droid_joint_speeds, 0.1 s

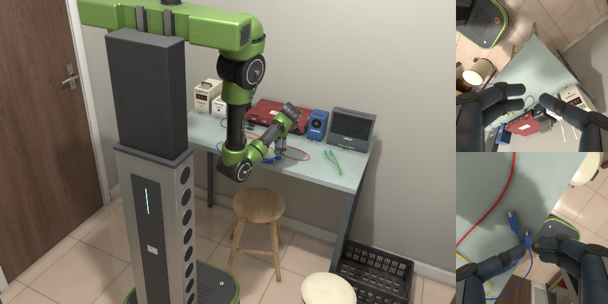R joints 17 -8 121 32 -88 138, 433 -259 69, -4 6 -100, -84 -55 1, 17, tips 0 -17 130, 12 16 130, -12 16 131. L joints 26 4 141 6 -101 -158, 441 341 240, 19 -24 -95, 78 62 0, 18, tips 0 18 129, 12 -17 130, -12 -17 130. Torso joints 676. Base. Camera -1013 -712 1003, 76 37 -53, 45 -89 2

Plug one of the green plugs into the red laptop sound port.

[-0.10, -0.09, -0.19, -0.02, 0.29, -0.03, 0.87, 0.000, 0.000, 0.000, 0.000, 0.000, 0.000, 0.000, 0.000, 0.000, 0.00, 0.00, 0.00, 0.00, 0.00, 0.00, 0.86, 0.000, 0.000, 0.000, 0.000, 0.000, 0.000, 0.000, 0.000, 0.000, 0.000, 0.000, 0.000, 0.00]
